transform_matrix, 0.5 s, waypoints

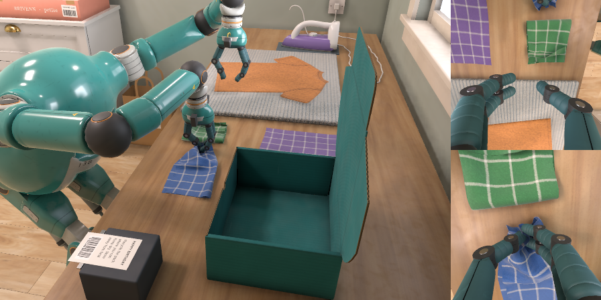R 471 90 784, -1 16 -99, 98 20 2, 0, tips 0 -7 145, 12 2 147, -12 4 147. L 479 279 937, 1 -6 -100, -98 -20 0, 31, tips 0 25 146, 12 -23 146, -12 -23 147. Base. Camera 953 -783 1382, -36 77 -53, 91 42 0
right matrix: -0.206 0.979 -0.013 0.471 0.966 0.205 0.159 0.090 0.158 0.020 -0.987 0.784; gripper: 0.000; thumb: 0.000 -0.007 0.145; index: 0.012 0.002 0.147; middle: -0.012 0.004 0.147
left matrix: 0.199 -0.980 0.011 0.479 -0.978 -0.199 -0.062 0.279 0.063 0.002 -0.998 0.937; gripper: 0.031; thumb: 0.000 0.025 0.146; index: 0.012 -0.023 0.146; middle: -0.012 -0.023 0.147
base: 0.000 0.000 0.000

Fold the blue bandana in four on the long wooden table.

right matrix: -0.209 0.978 0.020 0.470 0.978 0.208 0.009 0.093 0.004 0.021 -1.000 0.778; thumb: 0.000 0.021 0.126; index: 0.012 -0.022 0.132; middle: -0.012 -0.019 0.133
left gripper: 0.030; middle: -0.012 -0.024 0.147
